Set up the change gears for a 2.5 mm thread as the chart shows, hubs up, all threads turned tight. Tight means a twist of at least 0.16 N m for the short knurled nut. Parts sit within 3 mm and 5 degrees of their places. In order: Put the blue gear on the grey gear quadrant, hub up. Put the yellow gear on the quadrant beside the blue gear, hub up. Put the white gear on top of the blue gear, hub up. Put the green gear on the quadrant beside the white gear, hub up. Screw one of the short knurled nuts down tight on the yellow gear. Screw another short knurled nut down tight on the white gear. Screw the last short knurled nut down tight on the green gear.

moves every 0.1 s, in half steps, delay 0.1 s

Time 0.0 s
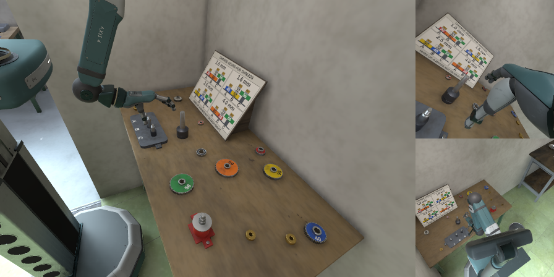C540 R467603404544588520583452528096t515488623i521606624m504606625e449487393

hold
E508500
E530500
E561500
E595500
E624500
E645500
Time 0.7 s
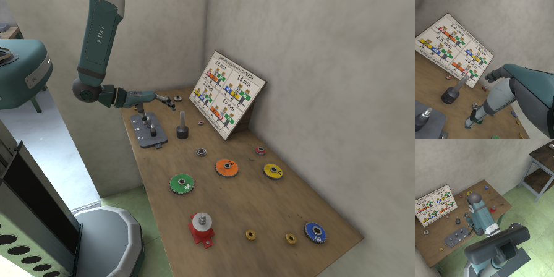C540 R467603404544588520583452528096t515488623i521606624m504606625e449487393

E655500
E653500
E640500
E615500
E582500
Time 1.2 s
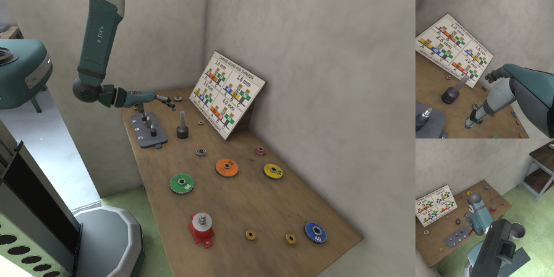C540 R467603404544588520583452528096t515488623i521606624m504606625e449487393

hold
hold
hold
hold
hold
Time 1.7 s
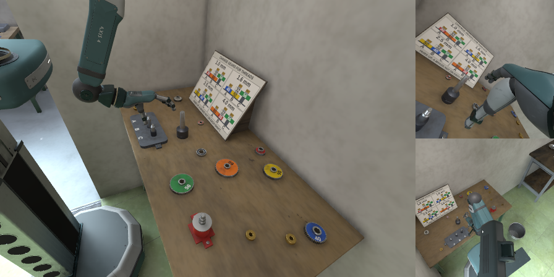C540 R467603404544588520583452528096t515488623i521606624m504606625e449487393

hold
hold
hold
Ri501500500
Rm501500500
Ri502500500m502500500
Rm502500500
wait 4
R505498513497496505500
R511496528495492512500
R517494545490490519500
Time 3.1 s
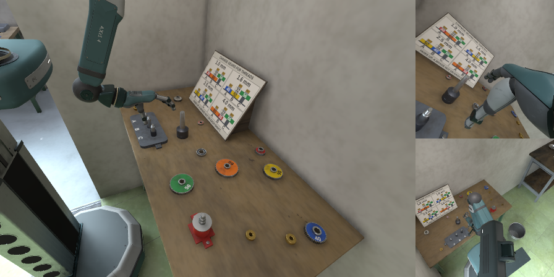C540 R467603405542588519584453529096t515488623i523606624m506606625e449486393

R520494557488486526500
R521492563484486529500
R522490567484484529500
R522490567482486527500
R522492567482486527500
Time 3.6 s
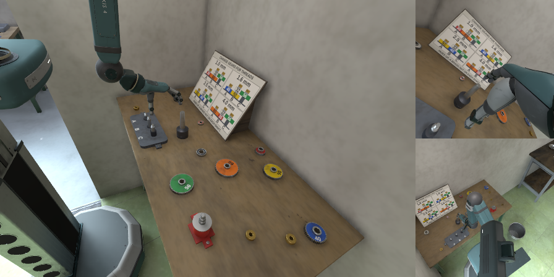C540 R471602419521597512587476543096t515488623i523606624m506606625e436470396

R522494567484486527500
R521494569485486522500
R523492577489486515500
R525490585496486507500
R525492595500488502500
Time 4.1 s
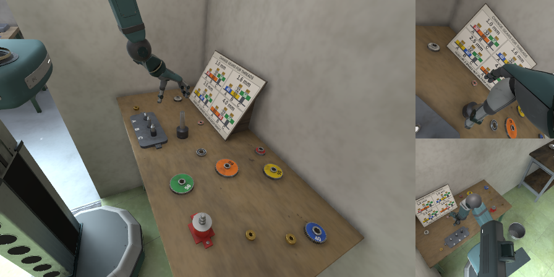C540 R477600436501600500583499556096t515488623i523606624m506606625e429465400

R525492595502488500500
R523494585502490500500
R519494569500492500500
R514496550500494500500
R508496533501496498500
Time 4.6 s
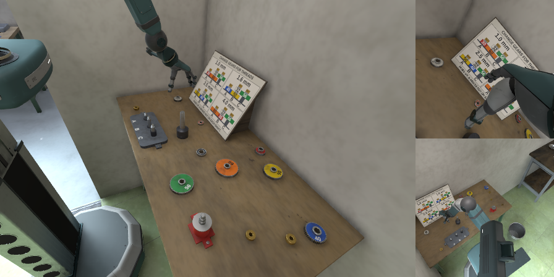C540 R483598458499600500577501563096t515488623i523606624m506606625e429470408

R502498516
hold
R500500500500500500500
hold
hold
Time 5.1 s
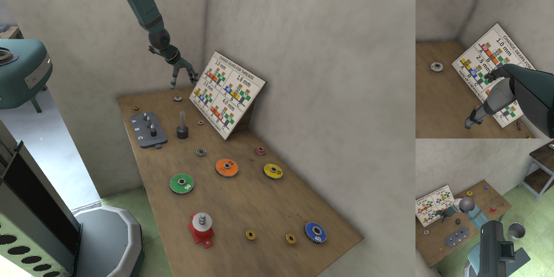C540 R484598462500600500576500565096t515488623i523606624m506606625e429471410

hold
B500500495
B500500485
B500500473
R501500498 B500500462
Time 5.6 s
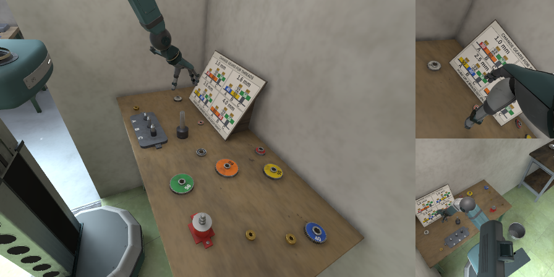C540 R487598459500600500578500563096t515488623i523606624m506606625e429471409

B500500453
B500500444
R501500497 B500500436
B500500429
B500500423
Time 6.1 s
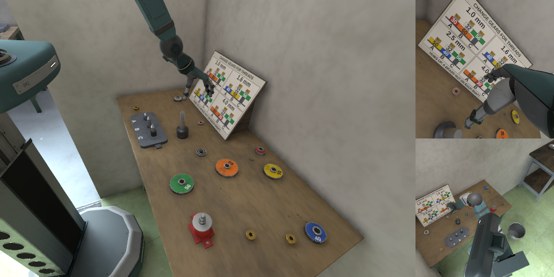C540 R504598433500600500588500547096t515488623i523606624m506606625e437471396

B500500419
B500500417
B500500416
B500500416
B500500417
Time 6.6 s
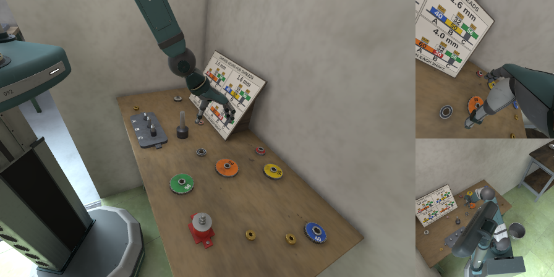C540 R519598389500600500598500519096t515488623i523606624m506606625e444471373

B500500422
B500500427
B500500433
B500500440
B500500449
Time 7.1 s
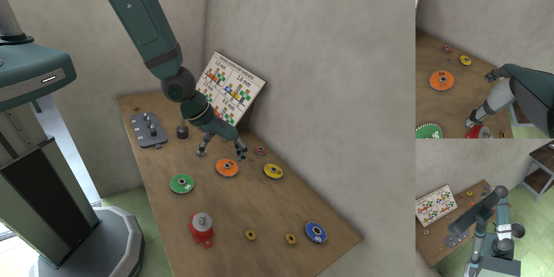C540 R521598347500600500600500493096t515488623i523606624m506606625e444471351

R500500500 B500500459
B500500469
R499500502 B500500480
R499498502
R501498503 B507500498
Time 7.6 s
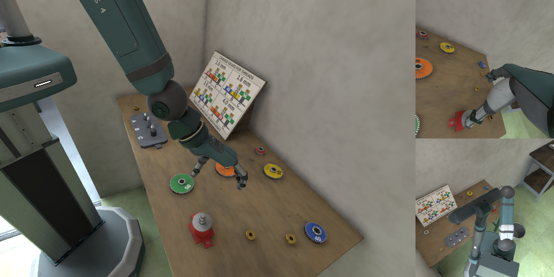C540 R518598328500600500598500481096t515488623i523606624m506606625e442471339

B520500501
B536500501
B549500501
B557500500
B561500500
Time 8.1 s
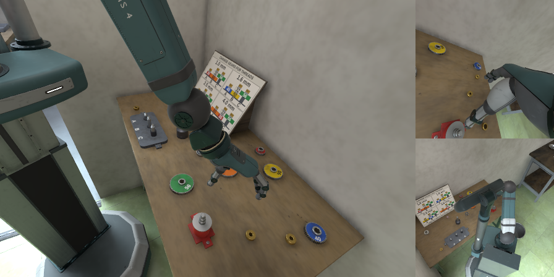C540 R532598320500600500598500481096t515488623i523606624m506606625e453471333

B559500500
B553500500
B543500500
B529500500
B514500500
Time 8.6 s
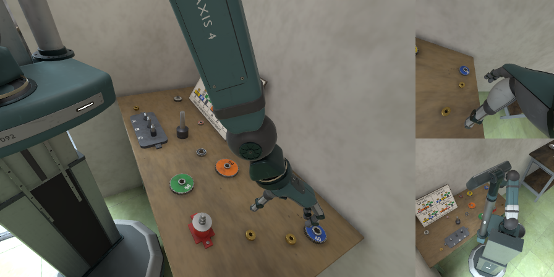C540 R555598306500600500598500481096t515488623i523606624m506606625e477471318

hold
hold
hold
R501502498
hold
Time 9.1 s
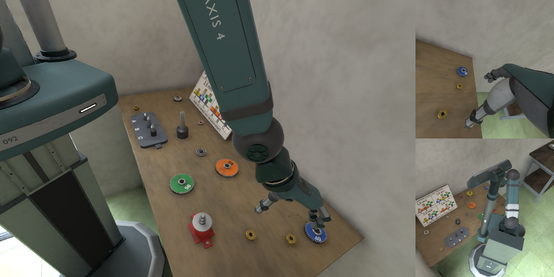C540 R556598305500600500598500481096t515488623i523606624m506606625e480471316

hold
hold
R509508504t500510501i500492501m500489500
R523518508500498500500t500511501m500488500
R537530515500496500500t500507501i501493501m500495500
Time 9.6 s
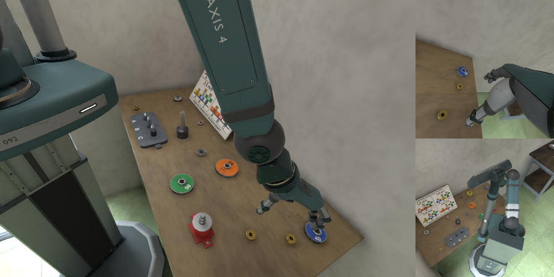C540 R557599306500600500598500481092t515493624i523601625m506601625e480472316

R549540518500494500500t500502500m501500500
R562552524500494500500t500509501i500495501m500496500
R575562528500492500500t500502500i500497500m500497500
R584568533500492500500t500513501i499494501m500493500
R586570533501492498500t500497499i500500499m500500499
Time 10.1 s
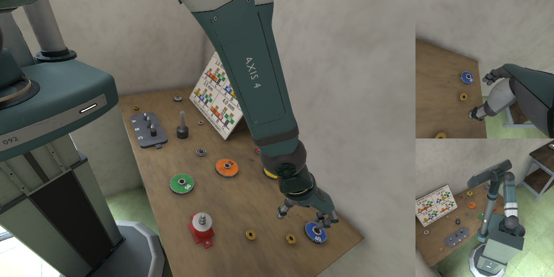C540 R572612311499600500599501487077t515502625i524593626m506594625e489486318

R581568534501494498500m500501500
R576564531499494497500t500493499
R565554526499494497500
R552542522i500501500
R537528515501498498500
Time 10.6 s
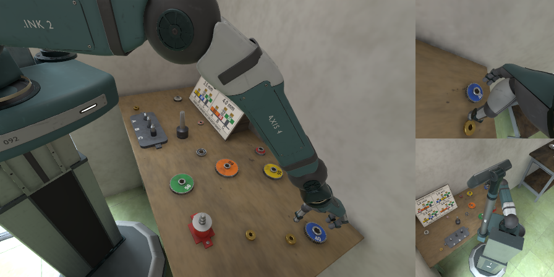C540 R591628319499600500600501493080t515500624i524594625m506595625e497513322

R526520510
hold
R504504502
hold
hold
R503514493t500506500i500494500m500495500
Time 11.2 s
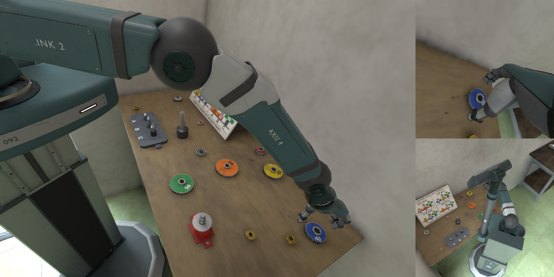C540 R596631321500600500600500493080t515499624i524595625m506595625e498524323

R508528484500502500500
R506538483500502500500t500506500i500494500m500495500
R507536485t500505500
R503530493t500514500i500493500m500493499
R500520496t499500500i500500501m500499500
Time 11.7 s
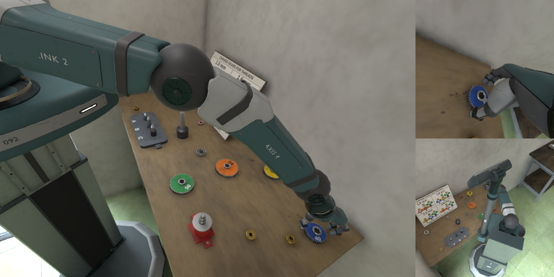C540 R597638318500600500600500492068t515506624i524588625m506589625e497533322

Rt500497500i500501500
R501502498t500493500i500503500
Rt500497500
Rt500499500
Rt500505500i500496500m500495500
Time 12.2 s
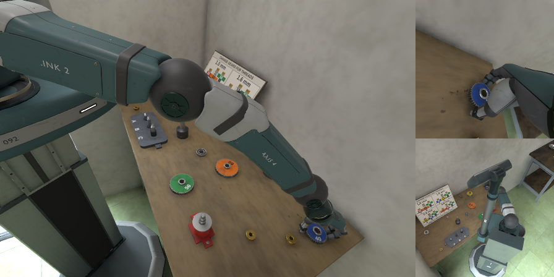C540 R597640317500600500600500492067t515506624i524587626m506588625e496537322

hold
Rt500505500i500496500m500495500
Rt500504500i500495500m500495500
Rt500504500i500495500m500495500
Rt500504500i500495500m500495500
Rt500503500i500499500m500499500
Rt501509499i500497499m500497499
Rt501516498i499494499m500494498
Rt501516498m500493498
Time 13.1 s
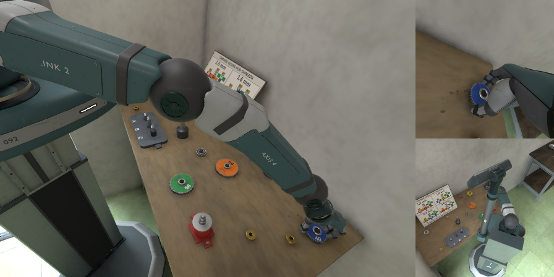C540 R597640317500600500600500492054t515512624i524581625m506581625e496537322

R500498500t501516498i499491499m500491498
hold
R499496502
R491490505t500516498m500491499
R481482509
R466472515500498500500
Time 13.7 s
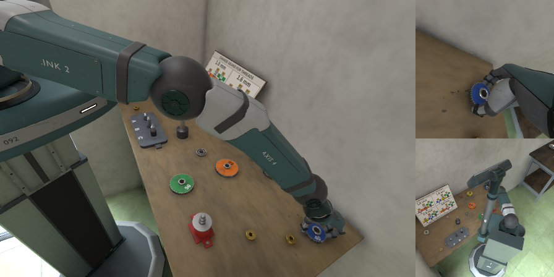C540 R597640318500600500600500492052t515513624i524580625m506580625e497535322

R451462524500496500500
R436456534500496500500
R421458541500494500500
R409466548499492502500
R403476552499492502500
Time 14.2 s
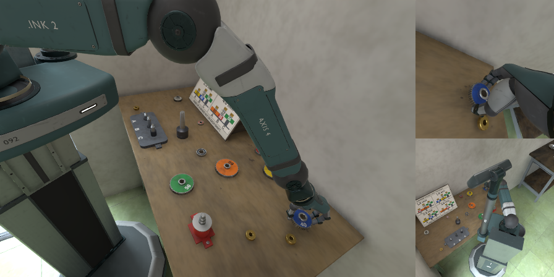C540 R583631324501600500600499495052t515513624i524580625m506580625e497511325

R400482557501490503500
R401486560501490503500
R401488562499488502500
R401490562500486500500
R402488564500486500500
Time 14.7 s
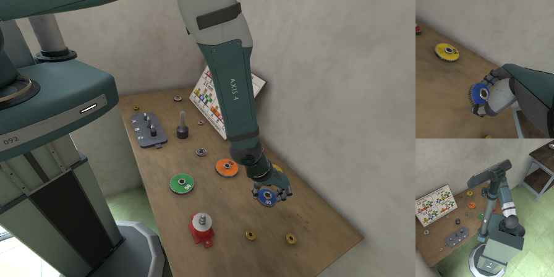C540 R558626338501600500600499504052t515513624i524580625m506580625e493494332

R403488565501486503500
R405488566501484503500
R406490569499482502500
R406488569499480502500
R405488571499480502500
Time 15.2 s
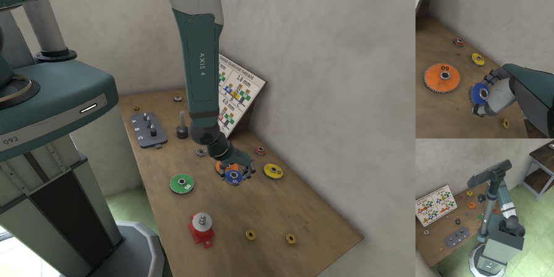C540 R534624354501600500598499518052t515513624i524580625m506580625e488485342

R406488573502478501500
R408490574500476500500
R410488575500474500500
R409488577500472500500
R410488579502472501500
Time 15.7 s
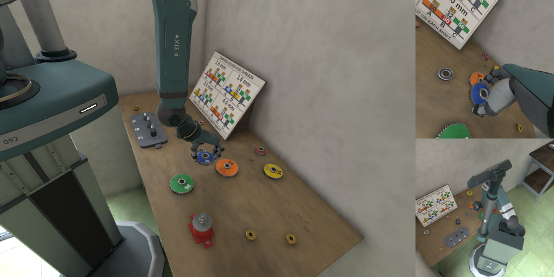C540 R510621372501600500592499538052t515513624i524580625m506580625e482480356

R412488580501470503500
R412488580499468502500
R412488580500468500500
R414488581502468501500
R415488584502466501500
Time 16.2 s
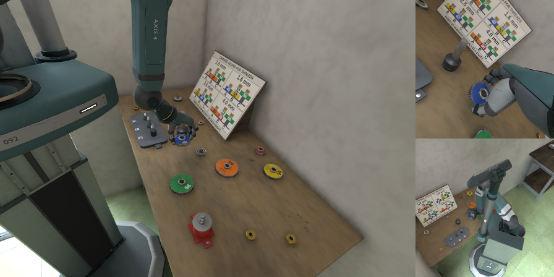C540 R488618391501600500579500562052t515513624i524580625m506580625e470477373

R414488586500466500500
R414490586499466502500
R416492586501468503500
R417498587502468501500
R423504585502470501500
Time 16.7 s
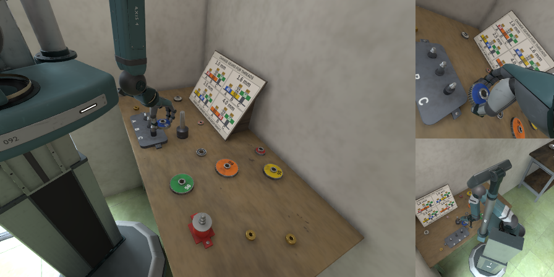C540 R467616412500600500557500582052t515513624i524580625m506580625e454475386

R429510577500474500500
R441512565502480501500
R454514551502484501500
R465512537500488500500
R477508525500492500500
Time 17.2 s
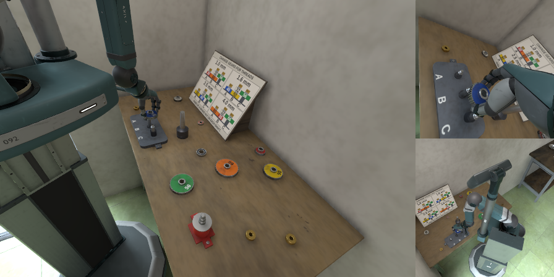C540 R451618429500600500539500592052t515513624i524580625m506580625e441478396

R488504512
hold
hold
hold
R498504504
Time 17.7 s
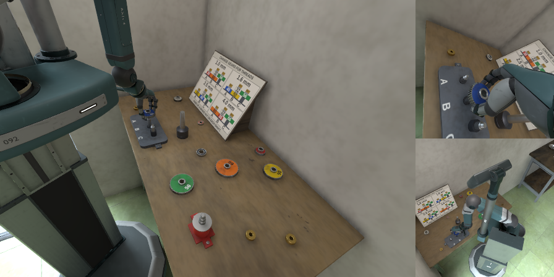C540 R448620433500600500535500594052t515513624i524580625m506580625e439479398

R498512504
R498522504500500500500
R499526502
R498528499
R500530500
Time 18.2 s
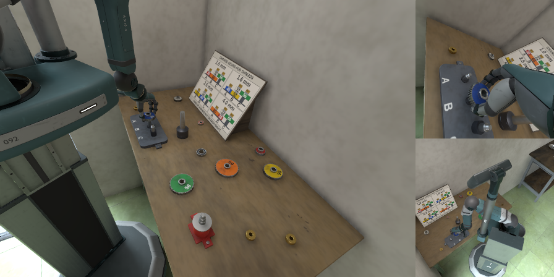C540 R448625433500600500535500594052t515513624i524580625m506580625e439483400

R500530500
R500530500
R498528499
R498528499
R500524500
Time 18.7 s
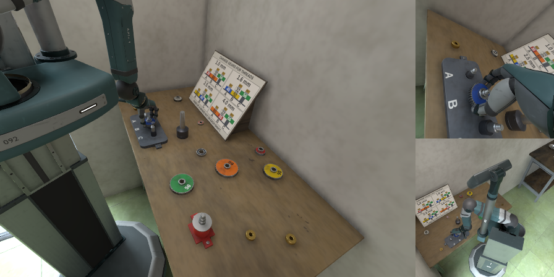C540 R448633433500600500535500594052t514513624i524580625m506580625e441491403

R500518500
Rt502517498i499492500m500491498
hold
hold
R500502500t502513499i499494500m500493499
